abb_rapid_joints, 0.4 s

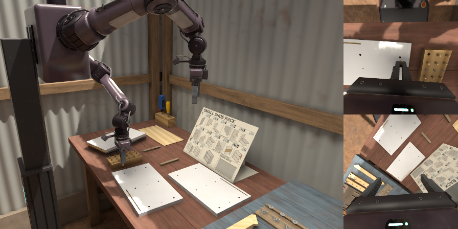R joints 129 53 -138 100 -71 19 -5, 485 -340 451, 0 0 -100, 70 71 0, 110. L joints 46 4 -107 75 -57 -37 149, 272 -42 88, -1 0 -100, 11 99 0, 6. Torso joints 945. Base. Camera -189 -1127 711, 55 78 -31, 82 -57 1
T_ROB_R: MoveAbsJ [129.0,53.5,-138.0,100.4,-71.1,18.7,-4.6], vmax, fine, tool0;
T_ROB_R: g_MoveTo 110.0;
T_ROB_L: MoveAbsJ [46.1,4.3,-106.8,74.6,-57.3,-36.5,149.5], vmax, fine, tool0;
T_ROB_L: g_MoveTo 6.1;
Set_torso [945.2];
Set_base [0.0,0.0,0.0];

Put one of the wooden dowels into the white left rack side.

T_ROB_L: MoveAbsJ [44.3,2.7,-107.7,69.8,-53.7,-35.9,147.0], vmax, fine, tool0;
T_ROB_L: g_MoveTo 0.0;
